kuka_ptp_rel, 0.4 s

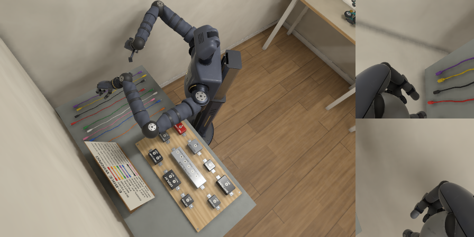R joints 109 29 -98 107 77 -115 84, 489 -178 198, -28 -39 -88, 91 -41 -10, 10, tips 15 29 124, 15 64 125, 6 44 74, -10 40 66, -21 39 60. L joints 93 43 -83 105 48 -77 31, 631 191 197, 29 38 -88, -90 42 -11, 10, tips 15 -29 125, 15 -64 125, 6 -44 74, -10 -40 66, -22 -39 59. Torso joints 642. Base. Camera 305 914 1448, -9 -44 -89, -99 -4 12

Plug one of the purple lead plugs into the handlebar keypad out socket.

R: PTP_REL {A1 -0.01, A2 -0.08, A3 0.02, A4 -0.07, A5 0.01, A6 -0.01, A7 0.01}
L: PTP_REL {A1 0.07, A2 0.02, A3 0.00, A4 0.07, A5 -0.13, A6 -0.47, A7 0.35}
L: GRIP(10.0)
SET_base({forward -0.1, left 0.0, turn_left -1.44})
